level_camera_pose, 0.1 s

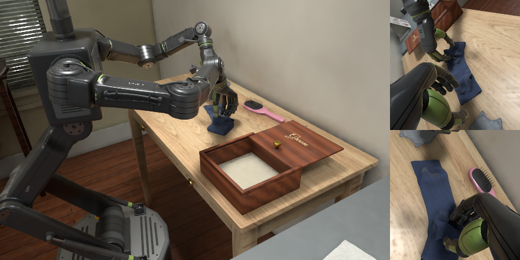R 66 594 1133, -13 98 -17, 59 21 78, 32, tips 15 23 125, 21 70 125, 4 70 126, -13 71 122, -28 73 109. L 23 535 1338, -1 100 0, -24 0 97, 45, tips 15 -17 124, 21 -77 125, 4 -77 125, -13 -77 122, -28 -79 109. Base. Camera 647, -3 51 86, 100 6 0
R517648533487598483559521578032t500500500i500500500m500500500r500500500l500500500 L506634584499600500476500597045t500500500i500500500m500500500r500500500l500500500 B500500500

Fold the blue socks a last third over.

R516641533490599488560516578040t500495500i500506500m500506500r500506500l500506500 Lt499501500
